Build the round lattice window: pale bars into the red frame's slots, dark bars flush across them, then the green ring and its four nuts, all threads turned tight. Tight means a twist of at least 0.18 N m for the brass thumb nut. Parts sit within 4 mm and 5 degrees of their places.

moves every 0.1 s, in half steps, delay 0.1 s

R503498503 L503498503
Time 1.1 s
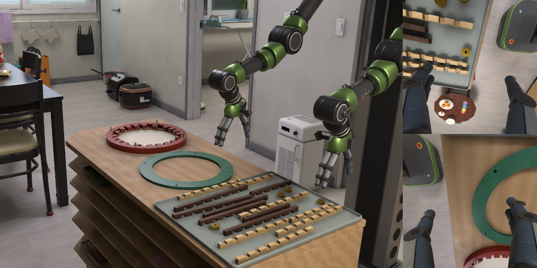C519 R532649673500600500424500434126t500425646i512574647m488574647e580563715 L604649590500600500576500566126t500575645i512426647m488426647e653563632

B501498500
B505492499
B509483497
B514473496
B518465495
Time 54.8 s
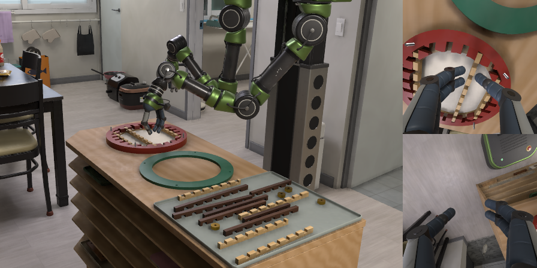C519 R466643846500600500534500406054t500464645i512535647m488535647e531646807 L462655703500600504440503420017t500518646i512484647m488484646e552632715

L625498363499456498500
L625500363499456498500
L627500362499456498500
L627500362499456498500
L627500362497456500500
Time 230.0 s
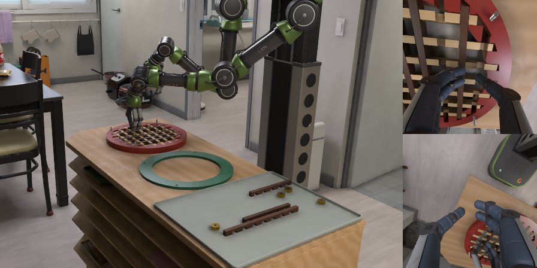C519 R444642807500600499591500459017t500483645i512516646m488516646e531634813 L429662752500600500444500583017t500518646i512484647m488484647e525602730

L527446467500516500500
L551458432500534500500
L573472400501550502500
L593478374499564506500
L606482361497570515500
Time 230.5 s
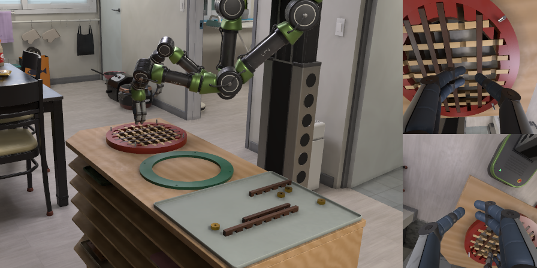C519 R444642807500600499591500459017t500483645i512516646m488516646e531634813 L441655735498600500469500595017t500518646i512484647m488484647e532609723

L610480357491574530500
L613478360484572547500
L612480366474570560500
L609482371465564568500
L607486372451560566500
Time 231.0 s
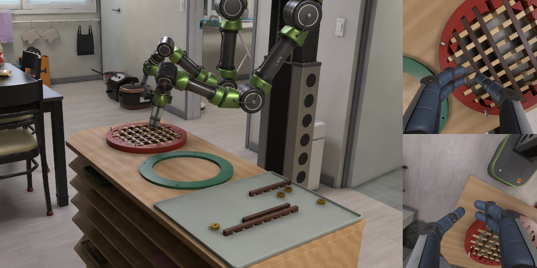C519 R444642807500600499591500459017t500483645i512516646m488516646e531634813 L459651710466594495511509599017t500518646i512484647m488484647e556625714

L606492371440558560500
L608496367429554546500
L610498363420552529500
L612500359415548510500
L613500357414544493500
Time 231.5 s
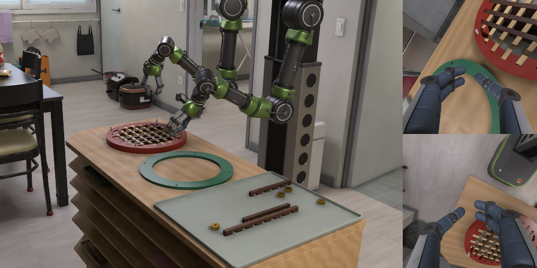C519 R444642807500600499591500459017t500483645i512516646m488516646e531634813 L479650683434571477536557574017t500518646i512484647m488484647e582633717

L612500356414540478500
L611500354417538465500
L609500356421536454500
L611500354427536446500
L608498354438538434500
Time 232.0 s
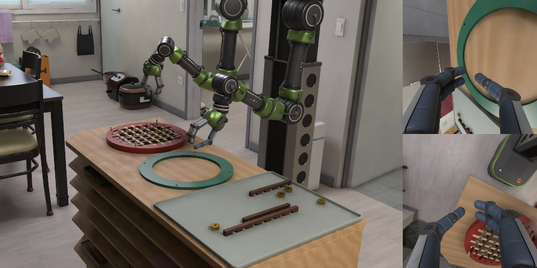C519 R444642807500600499591500459017t500483645i512516646m488516646e531634813 L502650651440566455567572517017t500518646i512484647m488484647e589634719

L608498351449540425500
L605496351465544417500
L605498351481548412500
L602500354501552413500
L600502358518554415500
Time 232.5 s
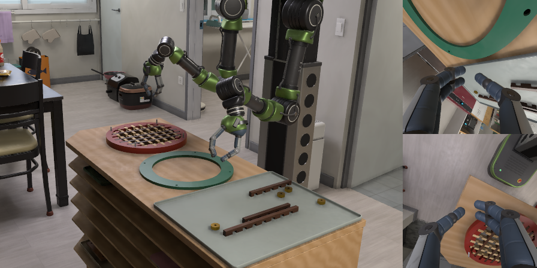C519 R444642807500600499591500459017t500483645i512516646m488516646e531634813 L521650624464582456593532482017t500518646i512484647m488484647e581632709

L596508361534558422500
L596512361545562429500
L597516357547566443500
L604518352542570457500
L606518355531572472500
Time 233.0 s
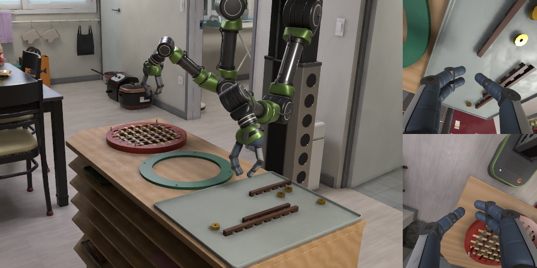C519 R444642807500600499591500459017t500483645i512516646m488516646e531634813 L540653597494599491584500445017t500518646i512484647m488484647e572621683

L603518363517568483500
L583524390506556492500
L560526422500542497500
L533524455
L516516479
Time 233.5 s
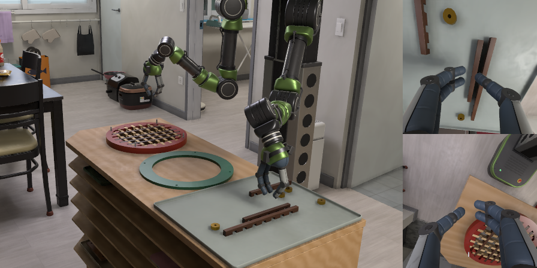C519 R445642807500600499591500459017t500483645i512516646m488516646e531634813 L555658577500600501559501419017t500518646i512484647m488484647e576615671

hold
hold
L501500502
hold
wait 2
L500500503
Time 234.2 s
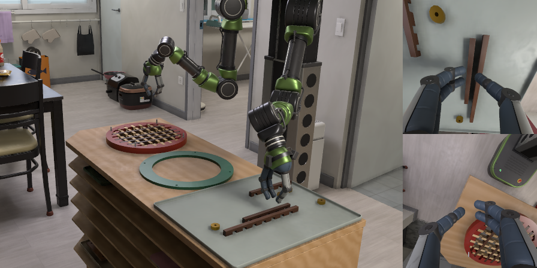C519 R444642807500600499591500459017t500483645i512516646m488516646e531634813 L556660575500600500558500418017t500518646i512484647m488484647e576615671

L498500504
L497498505
L498498504
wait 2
Lt500495500i500505500m500505500
L501500502t500496499i500502499m500503499
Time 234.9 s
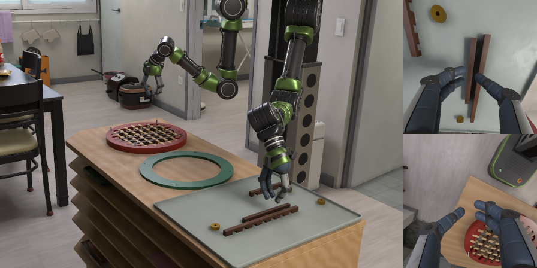C519 R444642807500600499591500459017t500483645i512516646m488516646e531634813 L556660576500600500558500418013t500516646i512485647m488485647e576615671

Lt500493497i500505498m500506498
L497500500t500498499i500502499m500502499
L484506490500502500500t500495498i500504499m500504499
L467512478t500492497i500506498m500506498
L453518469t500501501i500500501m500500501
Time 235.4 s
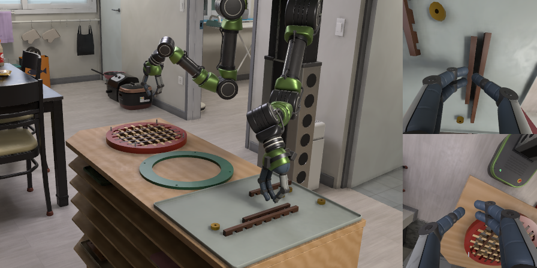C519 R444642807500600499591500459017t500483645i512516646m488516646e531634813 L554661574500600500557500418002t500509643i512490645m488491645e575614669

L449520467t500501501i500500501m500500501
L462520477t500506503i500496502m500496502
L480518488t500503502i500499501m500498501
L495516497t500502501
L500514500
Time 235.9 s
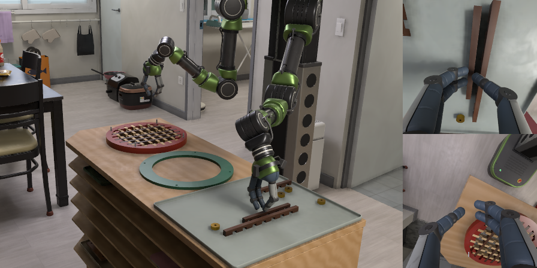C519 R444642807500600500591500459017t500483645i512516646m488516646e531634813 L547665570500600500557500418007t500513646i512489647m488489647e571608664

L501510502
L500508503
L498504504
L496502508
L495500512
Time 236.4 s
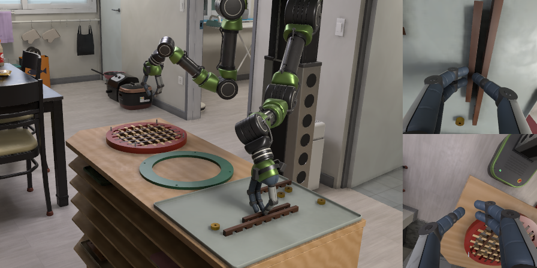C519 R444642807500600499591500459017t500483645i512516646m488516646e531634813 L546667570500600500557500418006t500512645i512489647m488489647e571608664

L493500516
L493498516
L493498514
hold
hold
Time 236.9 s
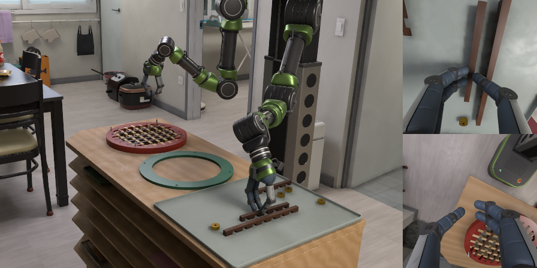C519 R444642807500600499591500459017t500483645i512516646m488516646e531634813 L545667572500600500557500418006t500513645i512489647m488489647e570610666

hold
L501500502t500499500
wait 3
L501494502t500506501i500495500m500494500
L501490502t500507501
L501488502t500507501m500494500
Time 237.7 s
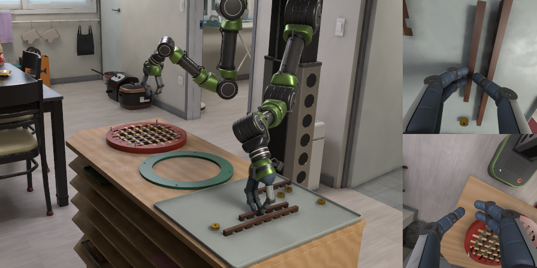C519 R444642807500600499591500459017t500483645i512516646m488516646e531634813 L545667572500600500557500418013t500516646i512486647m488485647e570610666

L501486502t500502500m500498500
hold
Lt500499499m500501500
L501498502500506500500
L501502502500510500500
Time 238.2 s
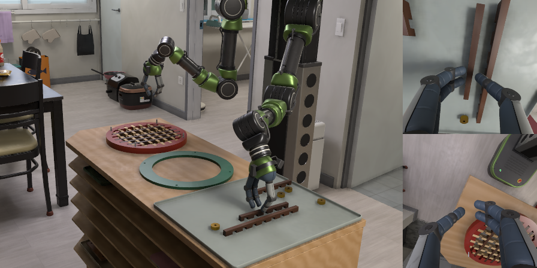C519 R444642807500600499591500459017t500483645i512516646m488516646e531634813 L545666572500600500557500418017t500518646i512484647m488483647e570610666

L503510503500510500500
L503514503
L503514503
L501510502
L501506502
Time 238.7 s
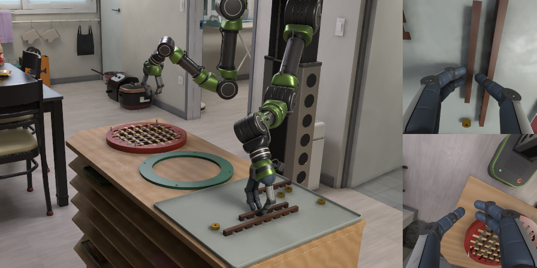C519 R444642807500600499591500459017t500483645i512516646m488516646e531634813 L545668572500600500553500415016t500518645i512484647m488484647e571610666

L501504502
hold
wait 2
Lt500496500i500504500m500504500
L500500503t500495500i500505500m500505500
Li500505500m500505500
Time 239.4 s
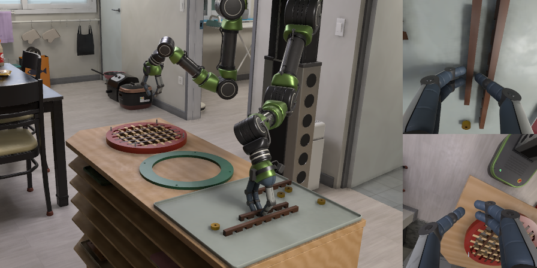C519 R444642807500600499591500459017t500483645i512516646m488516646e531634813 L546669572500600500553500415014t500516645i512485647m488485647e571610666

Lt500495500i500505500m500505500
Lt500498499i500502499m500502499
L501498502t500494497i500505498m500505498
L501494502t500490495i500508496m500508496
L501486502t500488495i500509496m500509496
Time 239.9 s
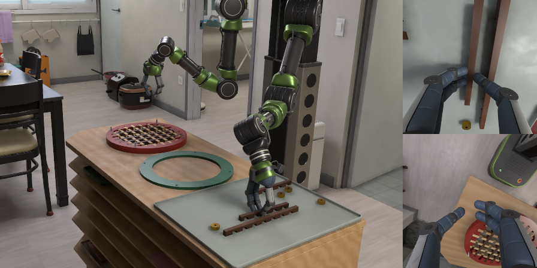C519 R444642807500600499591500459017t500483645i512516646m488516646e531634813 L545669572500600500553500415008t500513645i512488647m488488647e571610666

L501470502
L499454506
L493438516500494500500
L481430537500484500500
L461430569498468501500
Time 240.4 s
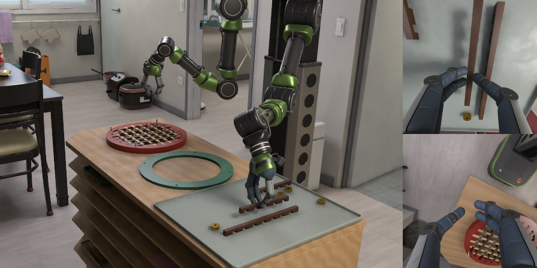C519 R444642807500600500591500459017t500483645i512516646m488516646e531634813 L544661574500600500555500417007t500513645i512489646m488489646e570611667

L442432602495452504500
L426434631486438511500
L419432647475432523500
L420434649464432538500
L425438645455436550500
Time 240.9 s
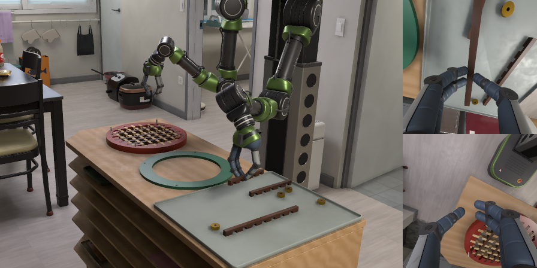C519 R444642807500600500591500459017t500483645i512516646m488516646e531634813 L529646600488598483585501448007t500513645i512489646m488489646e567620682

L430450638456440563500
L435460634458446571500
L433474636470450579500
L430484638480452586500
L424494643500456588500
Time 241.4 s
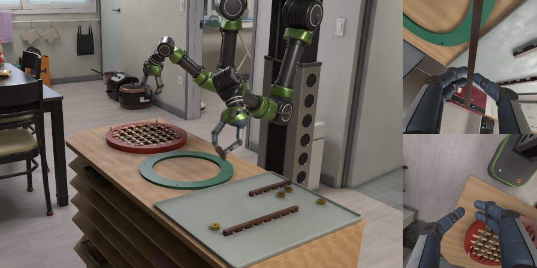C519 R444642807500600499591500459017t500483645i512516646m488516646e531634813 L514639626456575451590537477007t500513645i512489646m488489646e577631707

L420500649517458590500
L417502651536462584500
L416504652549466579500
L415502651563470570500
L415502651572472562500
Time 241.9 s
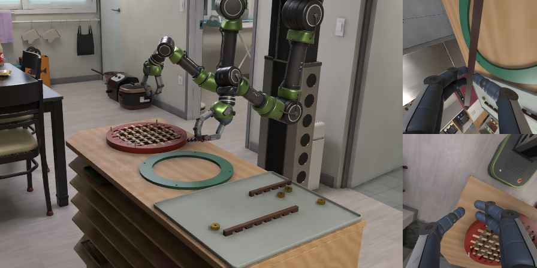C519 R444642807500600499591500459017t500483646i512516646m488516646e531634813 L496639656433557453558580514007t500513645i512489646m488489646e588633719

L412500651580472550500
L412500651587472540500
L410500652591470526500
L410498652593468512500
L410498652590464496500
